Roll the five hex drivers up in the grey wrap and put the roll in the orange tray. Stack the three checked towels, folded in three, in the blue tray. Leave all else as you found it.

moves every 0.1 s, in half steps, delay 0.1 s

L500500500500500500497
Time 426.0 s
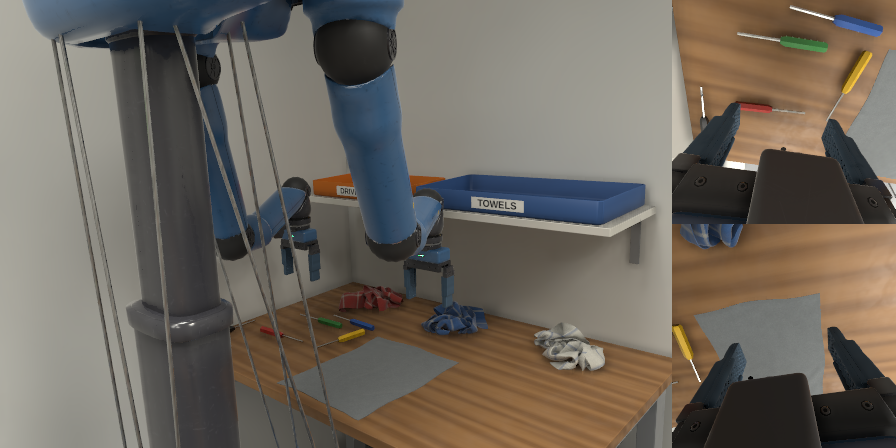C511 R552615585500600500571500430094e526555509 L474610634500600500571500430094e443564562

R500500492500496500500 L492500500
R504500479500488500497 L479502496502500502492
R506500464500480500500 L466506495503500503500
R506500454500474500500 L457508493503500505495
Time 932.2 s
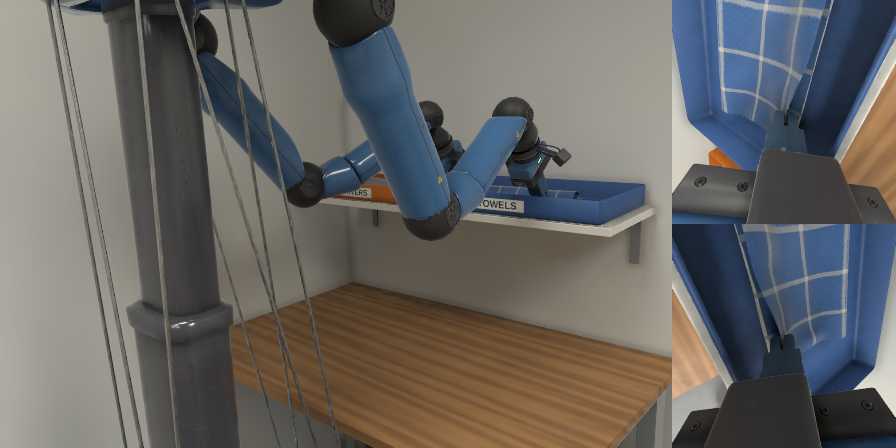C511 R615555573540582541557442558003e541543498 L577555610540582541442557442002e484537560

hold
R500498500
hold
hold
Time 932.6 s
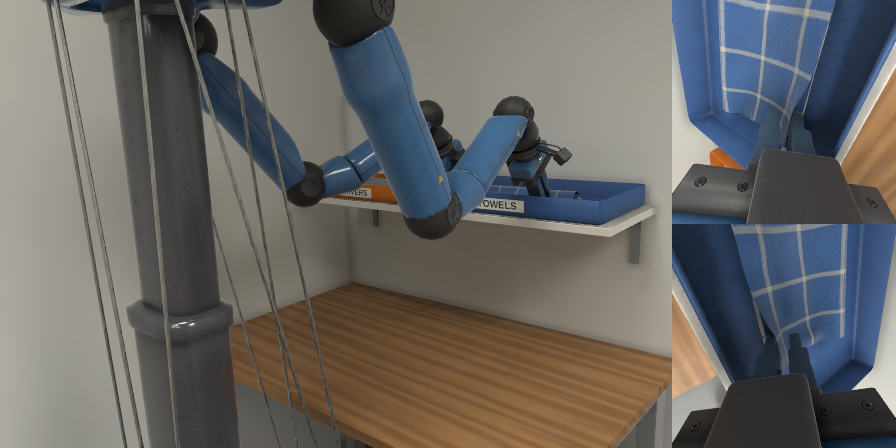C511 R615554573540582541557442558015e542543498 L577554610540582541442557442015e484537561

hold
R498494500 L500494498
R498486498 L497488497
R494480493 L495480495
R490476490500500500503 L492474492
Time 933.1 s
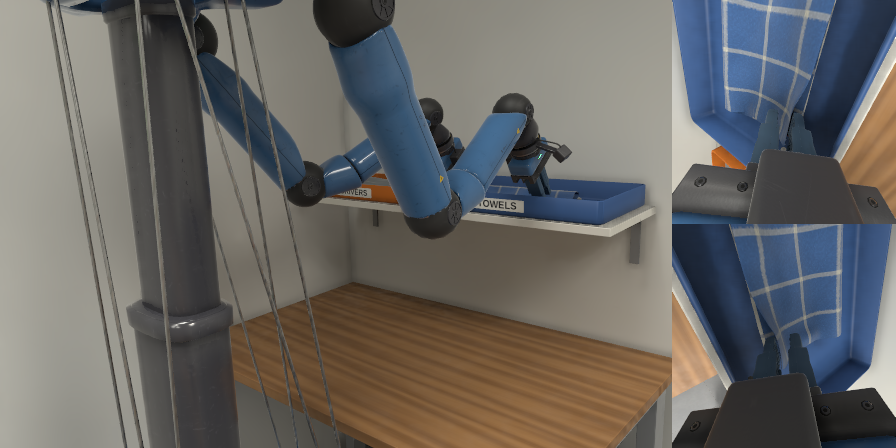C511 R615552573540582541557442558015e542543498 L577553610540582541442557442015e485537561

R487470487 L487468487
R484464483500500500506 L484464483500500500505
R479458478 L479458478
R474454473500500500508 L474454473500500500509
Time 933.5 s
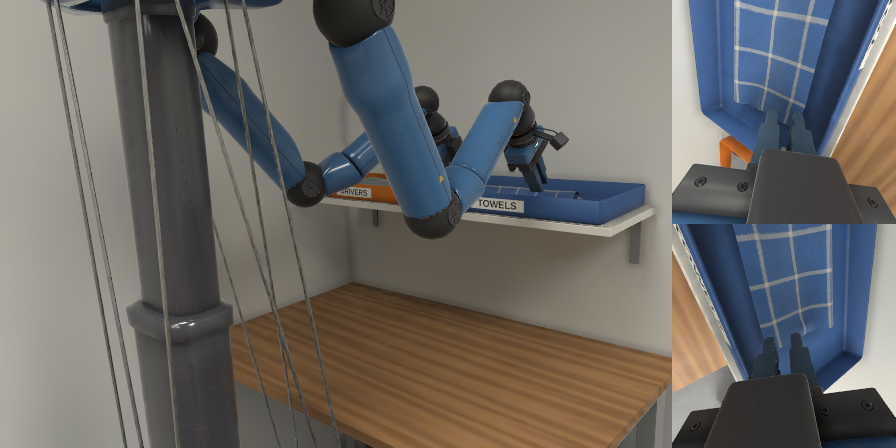C511 R612545570540582541557442558021e542543498 L574545607540582541442557442015e485537560

R471462470 L471462470
R468474466500500500506 L468474466500500500516
R465486463 L463488463
R460496460500500500506 L460496460500500500521
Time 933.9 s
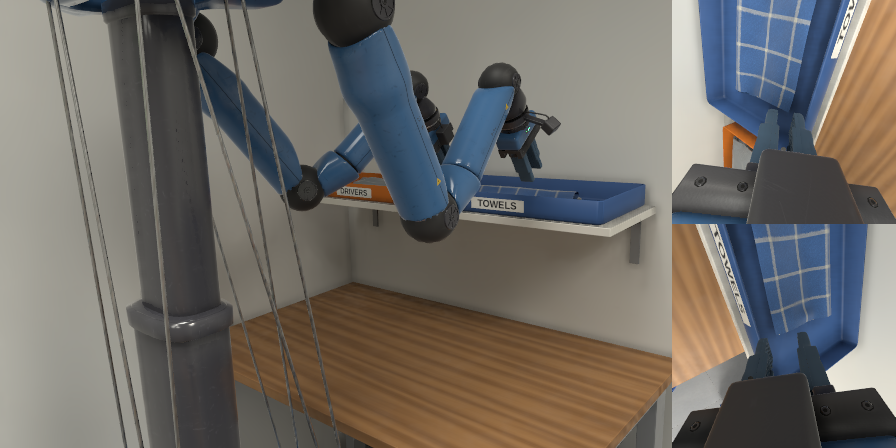C511 R605538563541581541557442558031e541544497 L567538600540582541443558442023e483538558

R457500454 L457500454
R455502453500500500503 L455502453500498500503
R461504462 L462504459
R471504472 L473504471
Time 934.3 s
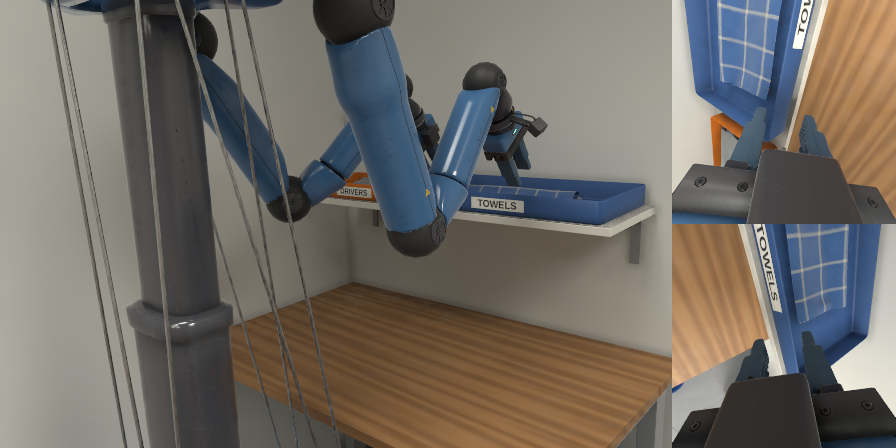C511 R595538553541581542557442558040e534548490 L557538590540582541443558441040e477543553

R486502485 L487502487
R497502497498500502500 L497500497
hold
R502500502
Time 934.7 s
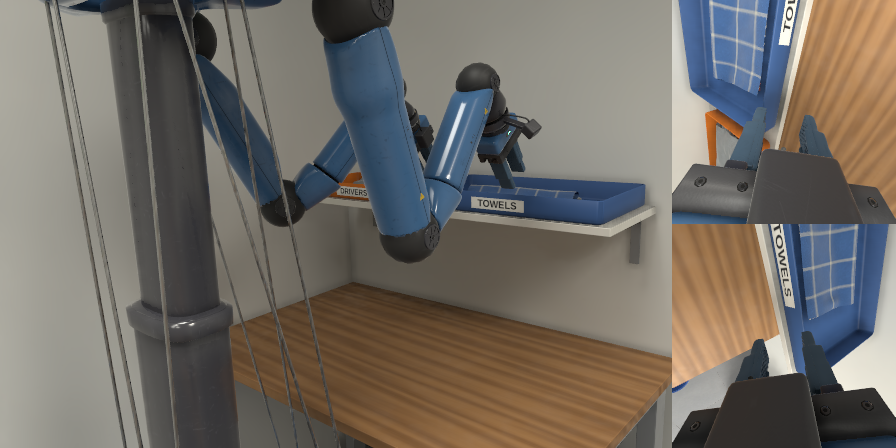C511 R592539550540582541557442558040e531550487 L555538587540582541443558441040e474545551

L500500500
hold
R498498498
R498498498
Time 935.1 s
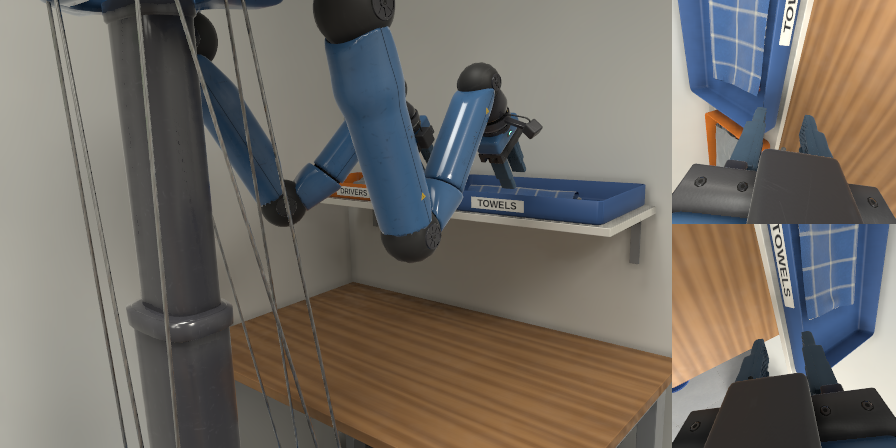C511 R593539550540582541557443558040e531549487 L555539587540582541443558441040e474545551

hold
hold
R492510492500500500503 L492510493498500502503
R484522483498500500508 L484520483498500502508
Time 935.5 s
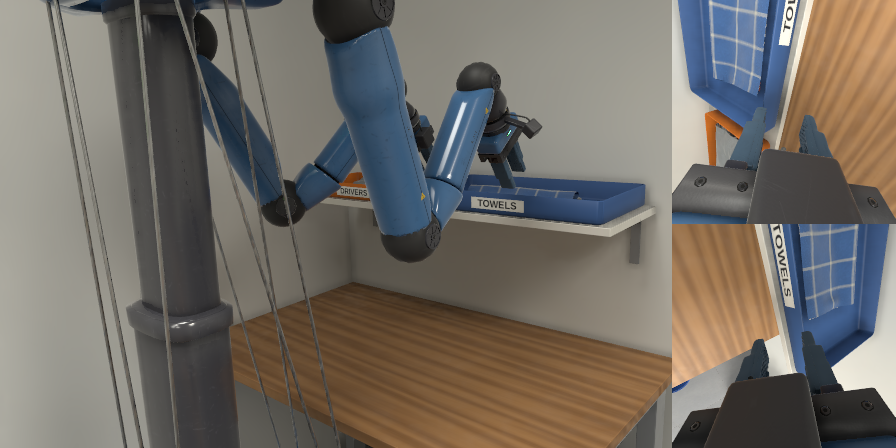C511 R592539550540582541557442558040e531549487 L555539587540582541443557441040e474545551

R474530473497500503500 L474530473497500503500
R468536466497500503513 L468536466497500503513
R466538465497500503500 L466540465497500503500
R466540467497500505505 L466540467497500505505
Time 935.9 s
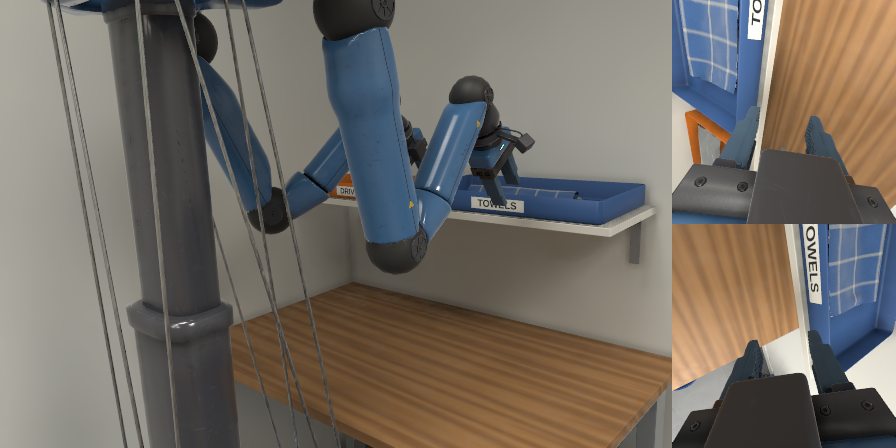C511 R586546544539583539558445560053e525552480 L549546581538584539442555440053e467548548

R468542468495500505500 L468540466495500505500
R470540468 L470540468495500503500
R476532473497500503500 L476534475497500503500
R482522482 L482522482498500502500
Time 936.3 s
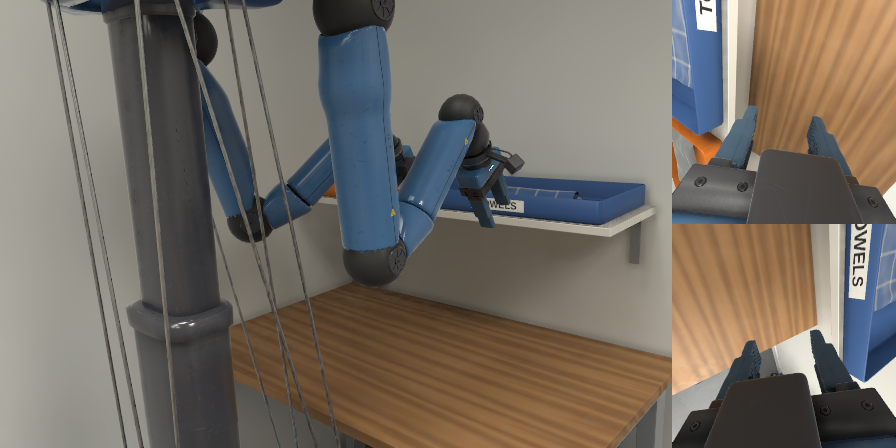C511 R579555537536586537560448561058e515554471 L542555574536586537440551438058e457551545

R490512490 L490510490
R498504498500500500503 L497504497498500500503
hold
hold
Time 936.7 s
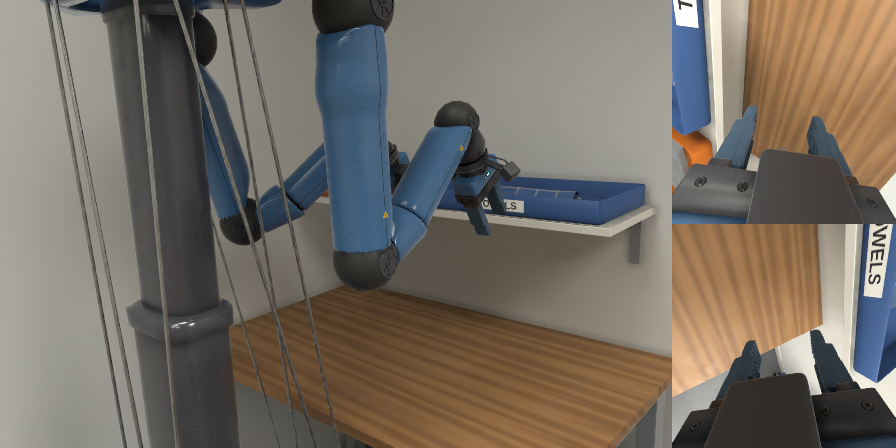C511 R577557535536586536560449561058e512554467 L540557572535587536440550438058e454552544

hold
R500498498
hold
hold
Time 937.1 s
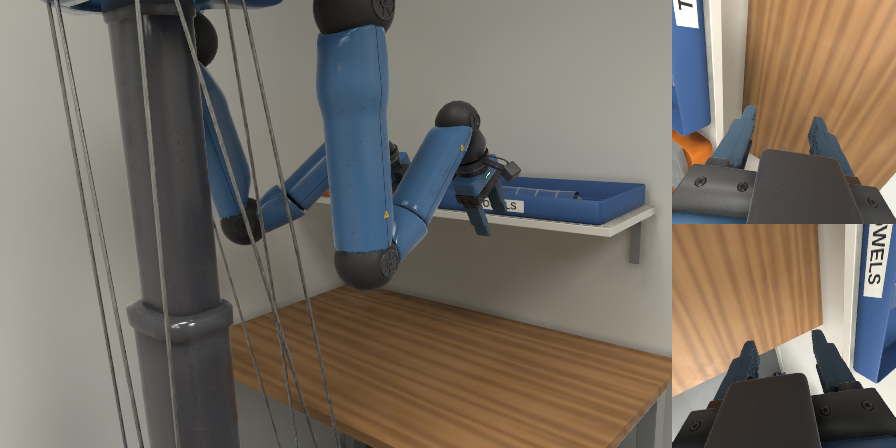C511 R577557535536586536560449561061e512554467 L540557572535587536440550438061e454552544

hold
hold
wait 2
R500500502
hold
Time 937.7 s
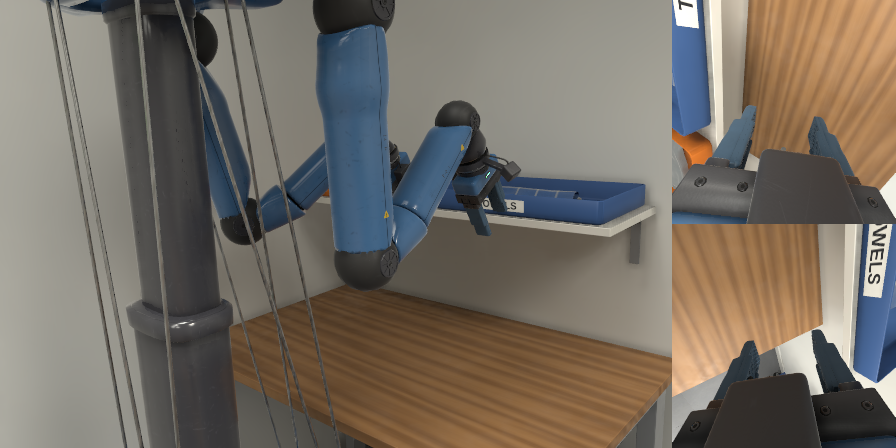C511 R578557535536586536560449561061e512554467 L540557572535587536440550438061e454552544

hold
R500500500
hold
hold
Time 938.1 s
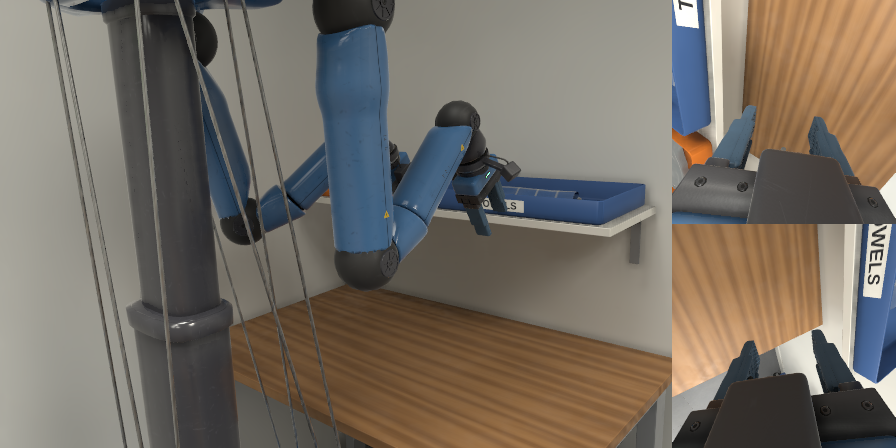C511 R578557535536586536560449561061e512554467 L540557572535587536440550438061e454552544

hold
hold
R500500500
hold
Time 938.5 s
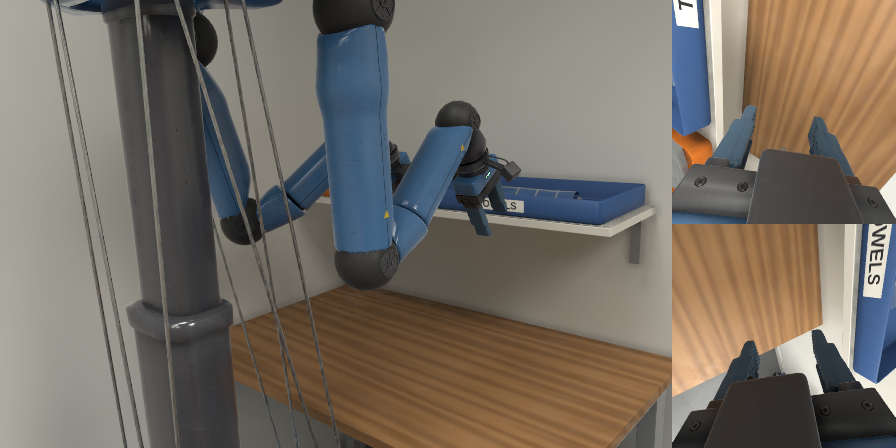C511 R578557535536586536560449561061e512554467 L540557572535587536440550438061e454552544

done
